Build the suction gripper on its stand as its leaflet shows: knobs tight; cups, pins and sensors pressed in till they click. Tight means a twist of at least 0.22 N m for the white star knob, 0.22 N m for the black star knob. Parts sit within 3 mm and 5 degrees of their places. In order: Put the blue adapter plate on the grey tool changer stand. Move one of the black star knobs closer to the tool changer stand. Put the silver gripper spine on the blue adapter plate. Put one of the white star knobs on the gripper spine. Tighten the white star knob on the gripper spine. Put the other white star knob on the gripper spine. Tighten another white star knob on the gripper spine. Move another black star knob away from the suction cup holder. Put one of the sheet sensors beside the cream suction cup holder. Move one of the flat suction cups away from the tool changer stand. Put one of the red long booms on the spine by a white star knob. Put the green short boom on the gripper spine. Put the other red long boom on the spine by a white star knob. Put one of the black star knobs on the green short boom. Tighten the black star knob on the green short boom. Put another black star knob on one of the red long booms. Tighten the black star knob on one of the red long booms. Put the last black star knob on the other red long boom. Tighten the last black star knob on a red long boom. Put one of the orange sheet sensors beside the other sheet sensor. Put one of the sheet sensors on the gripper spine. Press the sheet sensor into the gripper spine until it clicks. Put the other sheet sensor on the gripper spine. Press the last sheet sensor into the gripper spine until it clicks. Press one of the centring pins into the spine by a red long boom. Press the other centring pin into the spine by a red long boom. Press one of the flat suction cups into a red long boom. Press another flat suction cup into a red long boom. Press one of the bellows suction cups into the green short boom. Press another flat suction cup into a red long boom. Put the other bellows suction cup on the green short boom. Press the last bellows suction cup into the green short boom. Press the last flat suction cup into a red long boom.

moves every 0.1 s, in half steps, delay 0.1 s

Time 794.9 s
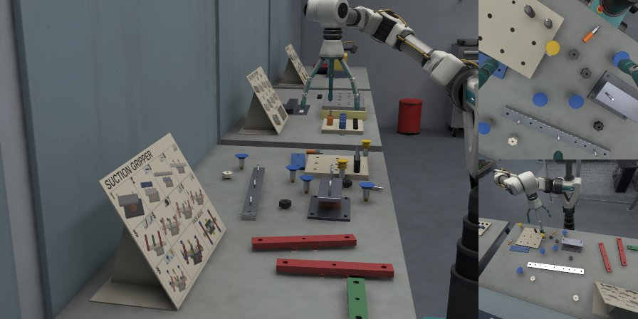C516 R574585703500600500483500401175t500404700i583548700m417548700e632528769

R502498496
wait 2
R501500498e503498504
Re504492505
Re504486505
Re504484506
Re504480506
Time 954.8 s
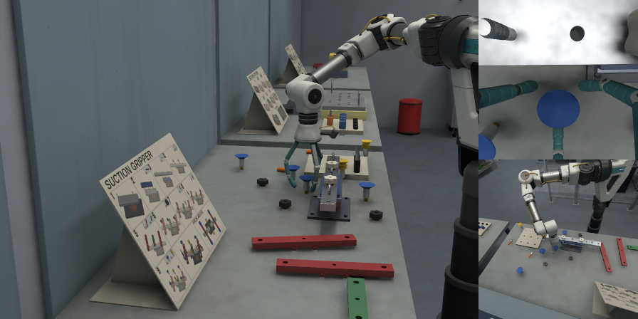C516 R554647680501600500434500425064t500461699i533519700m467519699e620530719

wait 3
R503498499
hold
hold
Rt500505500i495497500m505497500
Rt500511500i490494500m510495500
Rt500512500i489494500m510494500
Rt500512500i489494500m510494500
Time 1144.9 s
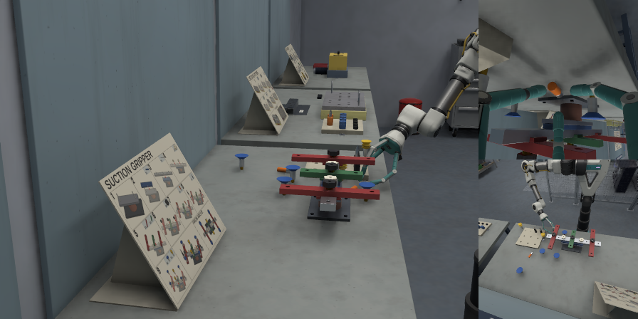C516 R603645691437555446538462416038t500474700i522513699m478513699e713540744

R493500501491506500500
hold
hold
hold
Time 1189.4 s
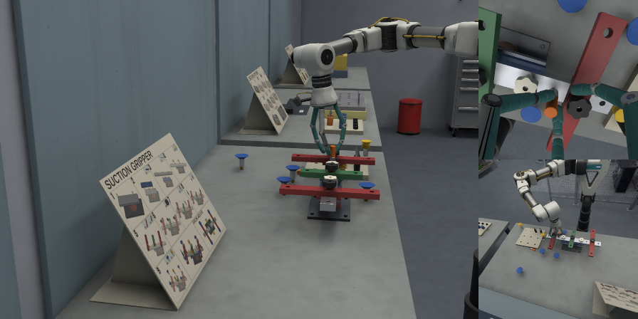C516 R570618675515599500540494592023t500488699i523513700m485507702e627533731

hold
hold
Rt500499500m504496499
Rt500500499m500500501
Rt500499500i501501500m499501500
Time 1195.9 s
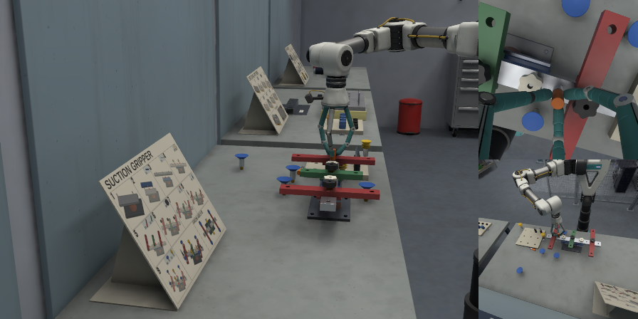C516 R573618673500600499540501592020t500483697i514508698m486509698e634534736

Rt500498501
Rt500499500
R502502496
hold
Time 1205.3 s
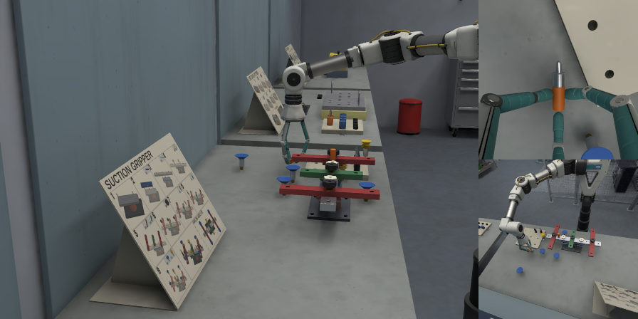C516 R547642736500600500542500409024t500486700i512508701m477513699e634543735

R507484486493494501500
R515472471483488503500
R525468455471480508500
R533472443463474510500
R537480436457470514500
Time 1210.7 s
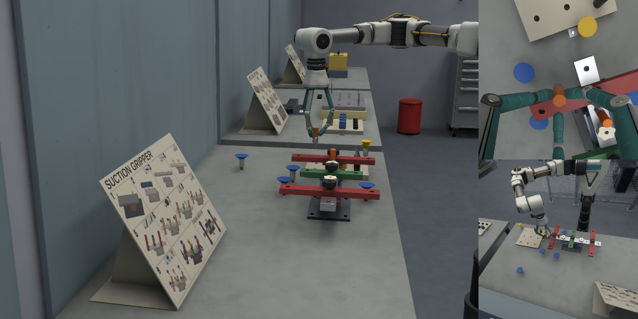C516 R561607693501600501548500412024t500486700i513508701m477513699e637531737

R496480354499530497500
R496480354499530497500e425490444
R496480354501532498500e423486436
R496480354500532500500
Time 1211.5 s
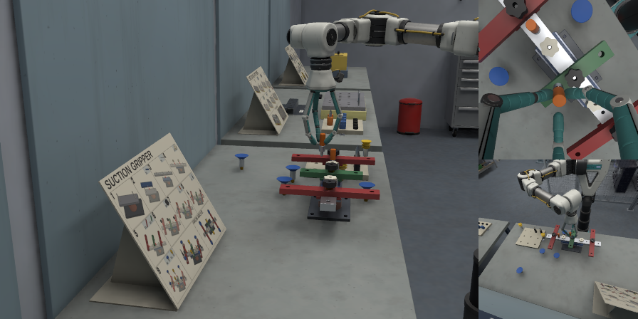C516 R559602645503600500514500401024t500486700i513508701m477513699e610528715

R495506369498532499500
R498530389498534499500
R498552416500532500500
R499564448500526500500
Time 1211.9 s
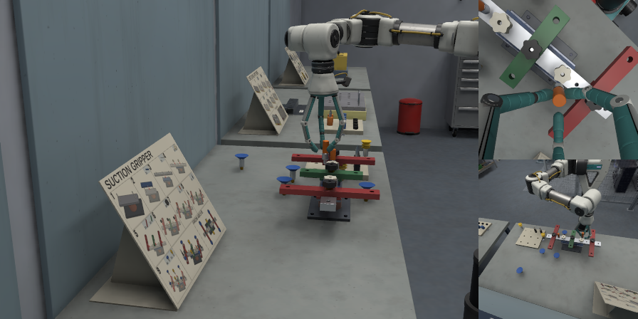C516 R558602623504600499496500400024t500487700i513508701m477513699e599528700

R500560473500518500500
R503540490500512500500
hold
hold
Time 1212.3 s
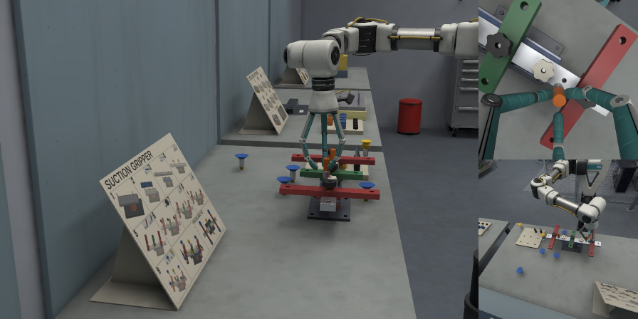C516 R558612617505600499483500401024t500487700i513508701m477513699e596533695

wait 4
R501498498
R501500498
hold
hold
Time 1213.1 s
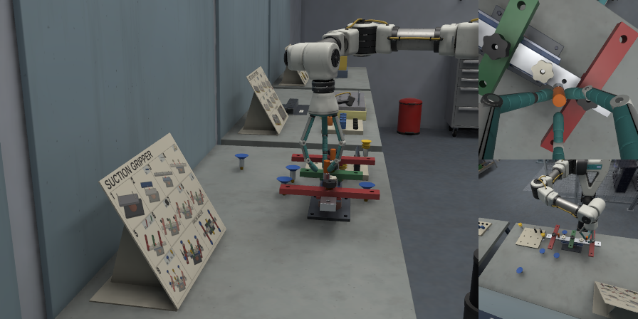C516 R558613617505600499482500402024t500487700i513508701m477513699e596534695

hold
R511502488499500502500
R519508480500502504500
R518512482
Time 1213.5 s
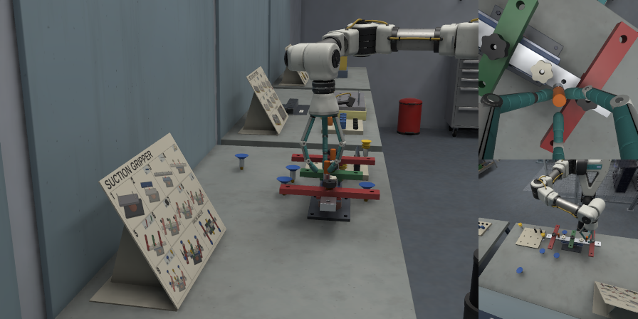C516 R558614616504600499482500402024t500487700i513508701m477513699e596534695

R513510488
R505510494500500500500
R502510496
R502510496
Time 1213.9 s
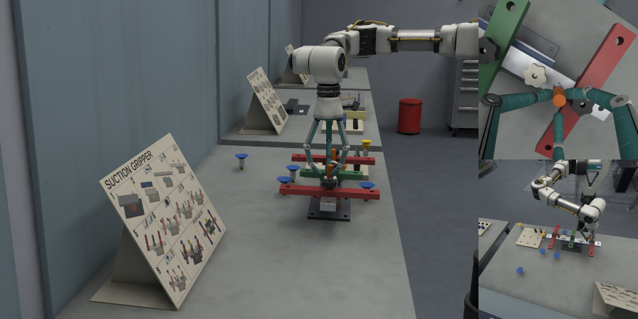C516 R560616614503600499481500402024t500487700i513508701m477513699e596535695

R502510496
hold
hold
hold
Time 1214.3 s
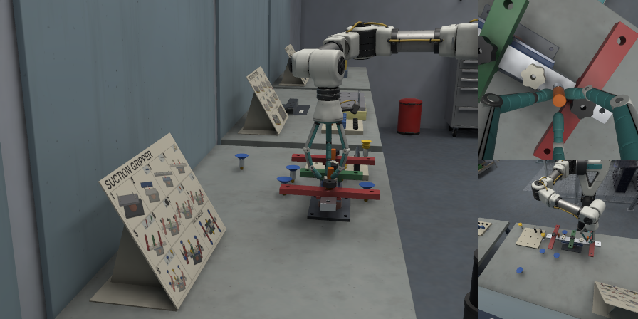C516 R560618614503600499481500402024t500487700i513508701m477513699e596536694

hold
R503498499
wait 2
R501498498
Rt500500499i496497499
Rt500500499i499499500
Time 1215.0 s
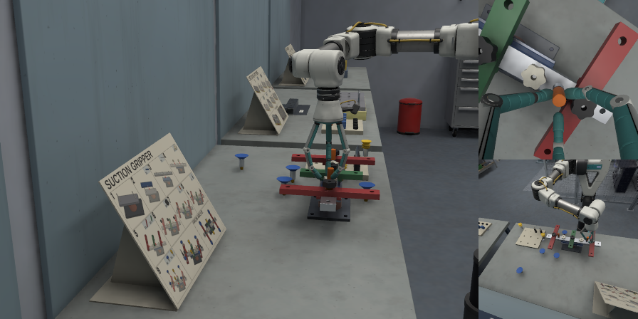C516 R560618614503600499481500402024t500486700i513508701m477513699e596536695

Rt500501500i501500500
Rt500500501i502500500m499501500
Rt500499500i502501500m498501500
Rt500497500i502501500m497502500
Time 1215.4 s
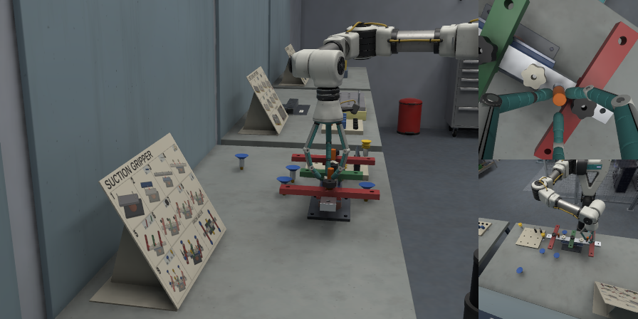C516 R560618614503600499481500402027t500485701i515509701m477514699e596536695

Rt500493499i505503499m494503500
Rt500492499i506503498
Rm498501500
Rt500498500i502501499m502499500
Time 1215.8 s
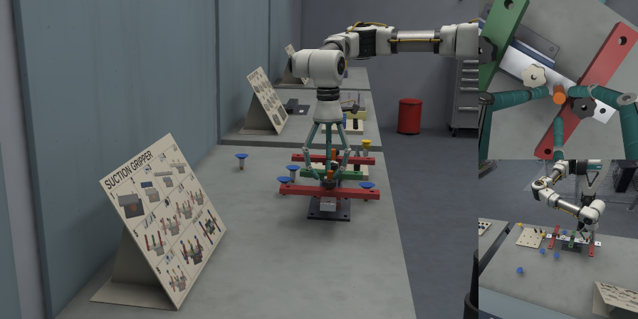C516 R560618614503600499481500402040t500477699i520512700m471517699e596536695

Rm503498500
Rm504498500
Rm504498500
Rm504498500
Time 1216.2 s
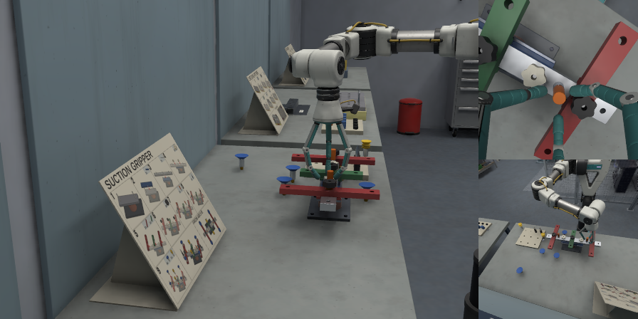C516 R560618614503600499481500402039t500476700i521512699m475515699e596536695

R504500497m504497500
R510502498503500504500
R516506499504500506500
Ri499499500
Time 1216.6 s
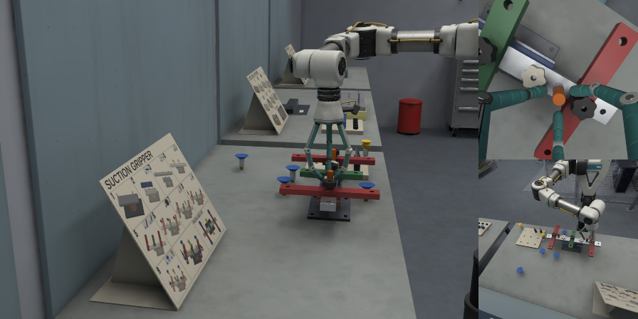C516 R560618615502600500481500402035t500476700i521512699m479512699e596536695

hold
R504498497501500503500
hold
hold
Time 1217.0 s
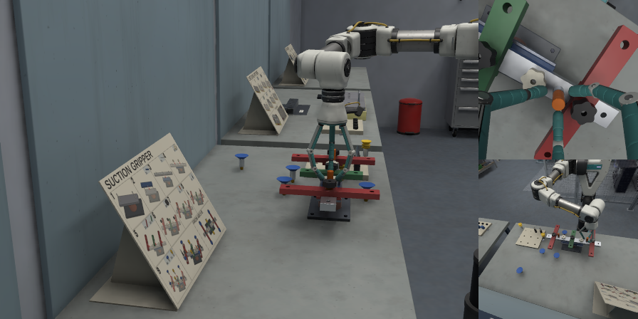C516 R561619615500600500481500402034t500476700i520511699m479512699e596535695

hold
Rt500506500i495497500m504498500
Rt500512500i491495500m509495500
Rt500513500i490494500m510495500
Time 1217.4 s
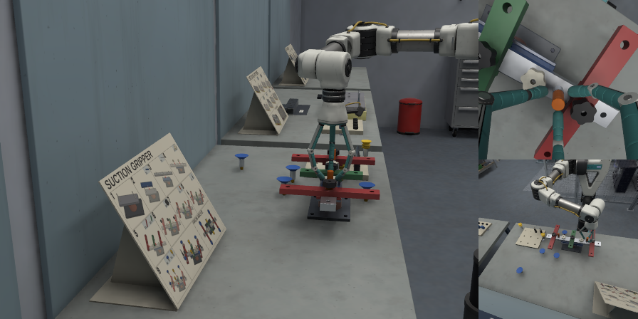C516 R561619615500600501481500402029t500480700i517510699m481511699e596535695

Rt500506500i496498500m509495500
Rm504498500
Rt500510496i488493495m511494496
Rt500519492i477487489m520488490
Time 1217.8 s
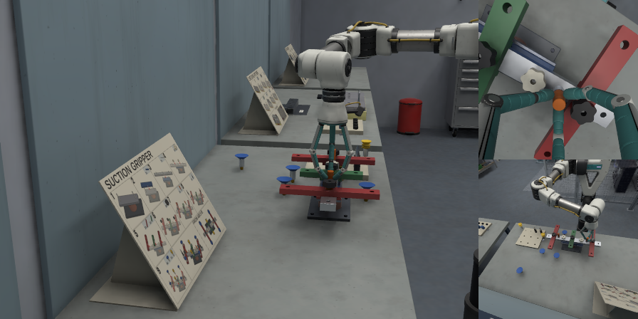C516 R561619615500600501481500402015t500487700i513507700m488507700e596535695

Rt500520492i475485488m523487489
R501504498
R501512498e500500500
R501522498
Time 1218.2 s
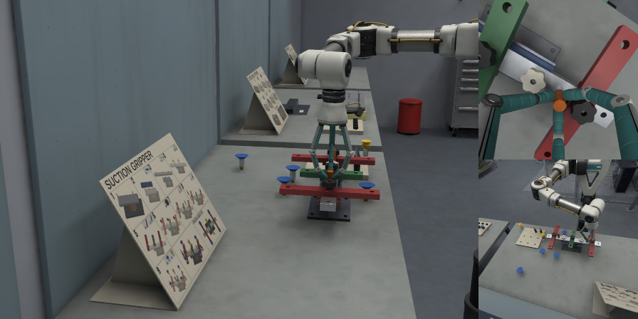C516 R561619615500600500481500402011t500490699i511506699m489507699e596535695

R502528496t500520492i473484487m526485487
R503530499t500523490i469483485m529483485
R501528498t500527488i467482483m531482483
Rt500527489m531483484
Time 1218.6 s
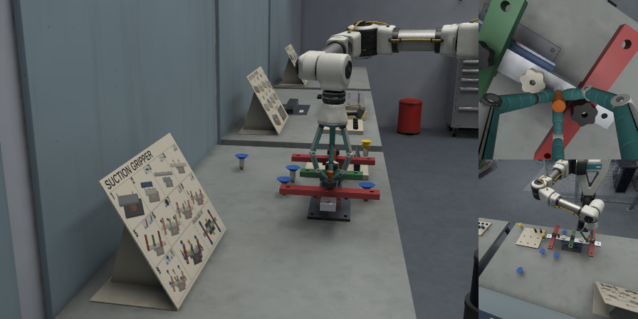C516 R561620615499600500481500402010t500489698i511505698m490506698e596535695

R502526496
hold
hold
R504516497
R503506499
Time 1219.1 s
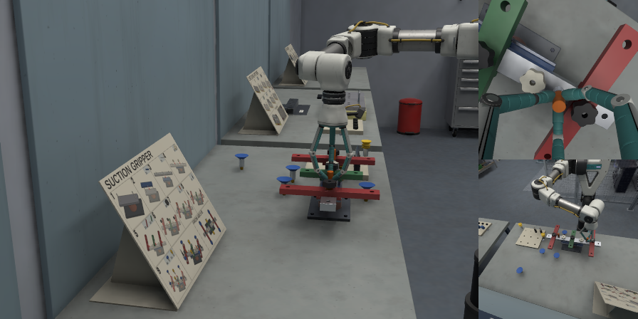C516 R561620615499600500481500402010t500490698i511505698m490506698e596535695

R503496499
R503490499
hold
hold
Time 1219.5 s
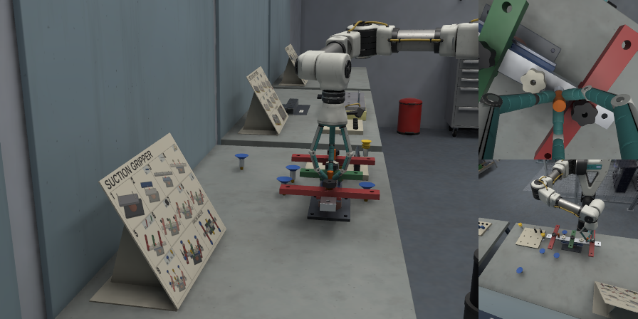C516 R561620615500600500481500402010t500490698i511506698m489506698e596535695

R504492497
hold
hold
hold
hold
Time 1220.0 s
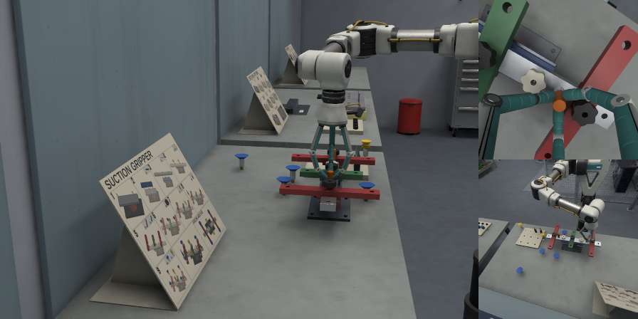C516 R561619615500600500481500402010t500490698i511506698m489506698e597535695

R504492497
R504488497
hold
Rt500525489i467480482m532481483
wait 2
R504488497t500517494i478487490m522487490
Rt500504499i495497498m505497498
Rt500499500i501500500m499500500
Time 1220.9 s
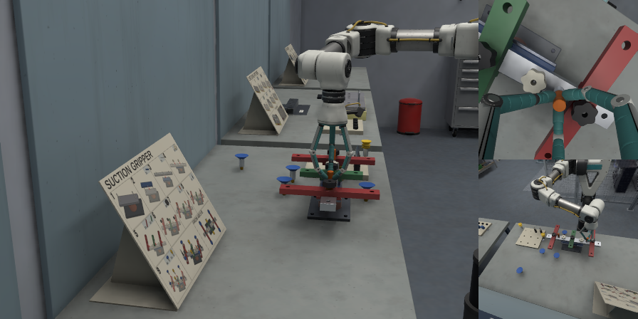C516 R561619615500600500481500402011t500490698i511506699m489507699e597534696

R504488497i501501500m499501500
Rt500499499i501501499m499501499
Rt500498499i502502499m499501499
Rt500492500i506504500m495503500
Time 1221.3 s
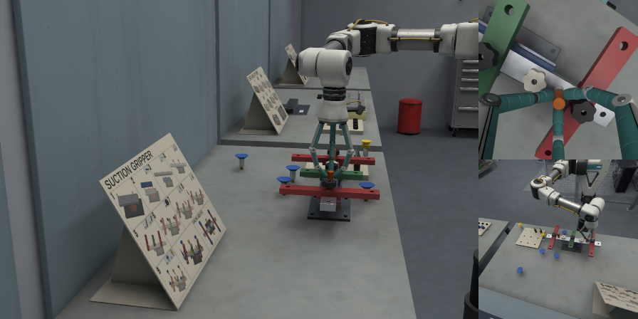C516 R562618615500600500481500402016t500488698i512507699m486508699e597534696

Rt500490501i507504501m493504501
Rm495503501
R501500498
R501504498
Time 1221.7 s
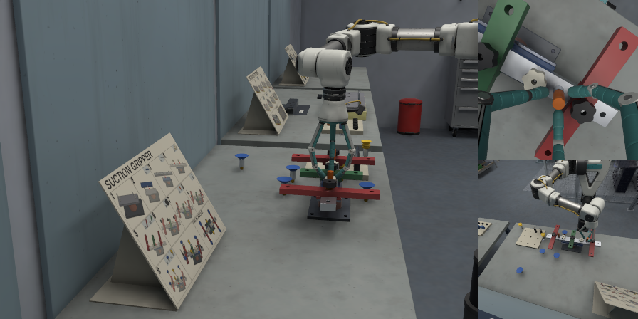C516 R562618615500600500481500402032t500478699i519511699m480511699e597534695

R501506498
hold
hold
hold
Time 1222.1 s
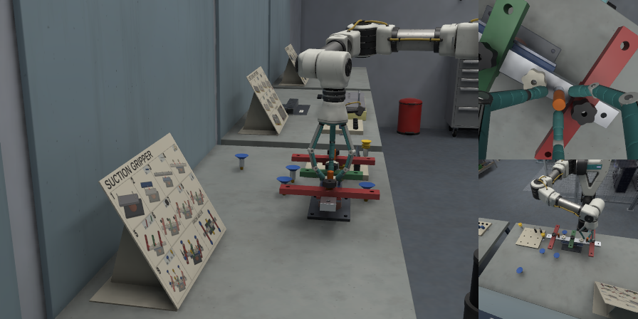C516 R562619615500600500481500402033t500477699i520511699m480511699e597534695

R503470499t500497500i503502500m497501500
R505444507m497502500
R518440543
R535456585t500499500
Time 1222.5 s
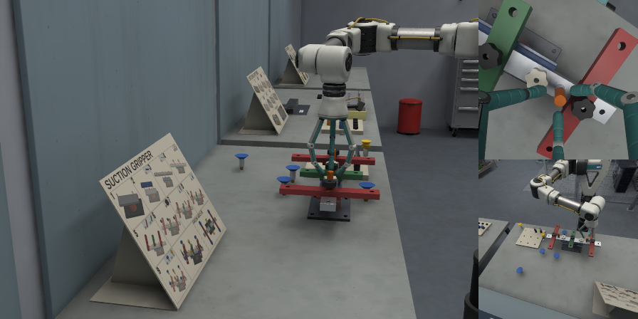C516 R562614616500600500481500402038t500475699i522513699m478513699e597533696

R547478618
R552488632
R553494635
R552496632
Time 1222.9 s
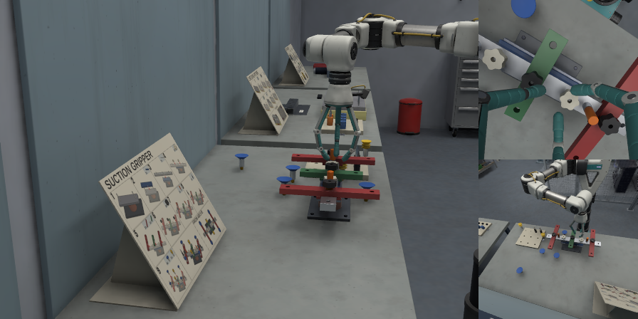C516 R569610635499600500481500402040t500474699i522513699m477513699e607530712

R552496632e608498602
R552494632e615498592
R552494632e624494588
R554496633
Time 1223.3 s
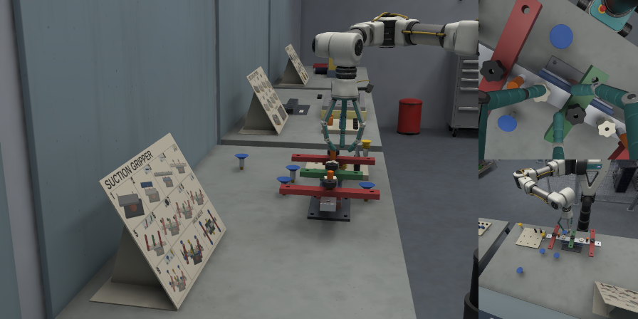C516 R577609658499600500481500402040t500474699i522513699m477513699e624530729

R554496633
R552496632
R552494632
R552494632
